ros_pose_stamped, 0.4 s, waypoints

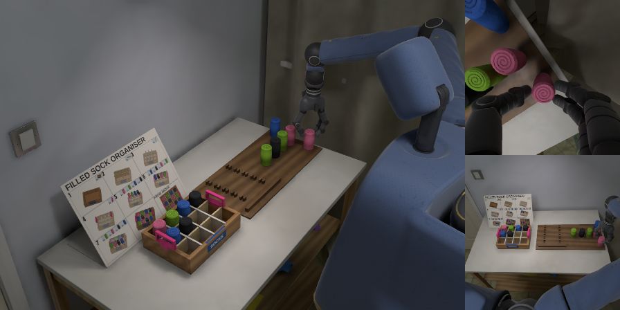R 788 -550 873, -1 0 -100, -45 -89 0, 40, tips 0 -32 176, 15 31 178, -15 30 178. Base. Camera -331 873 1960, 62 -55 -56, -66 -75 0
pose: {position: {x: 0.7881, y: -0.5498, z: 0.8729}, orientation: {x: 0.973, y: -0.231, z: -0.004, w: 0.001}}
gripper: {position: 0.0401}
thumb: {thumb_x: 0.0000, thumb_y: -0.0320, thumb_z: 0.1764}
index: {index_x: 0.0152, index_y: 0.0309, index_z: 0.1781}
middle: {middle_x: -0.0152, middle_y: 0.0305, middle_z: 0.1777}
base: {forward: 0.0000, left: 0.0000, turn_left: 0.000}

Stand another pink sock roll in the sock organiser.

pose: {position: {x: 0.7878, y: -0.5495, z: 0.8820}, orientation: {x: 0.973, y: -0.231, z: -0.004, w: 0.001}}
gripper: {position: 0.0361}
thumb: {thumb_x: 0.0000, thumb_y: -0.0292, thumb_z: 0.1765}
index: {index_x: 0.0152, index_y: 0.0285, index_z: 0.1780}
middle: {middle_x: -0.0152, middle_y: 0.0270, middle_z: 0.1783}
